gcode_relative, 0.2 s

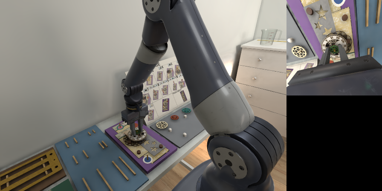R 473 -9 60, 0 0 -100, -2 100 0, 29. Base. Camera -15 310 537, 71 -54 -46, -63 -77 -7

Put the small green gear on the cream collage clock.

G91 G1 X0.5 Y0.4 Z-0.7 A0.0 B0.0 C0.0 S0.0
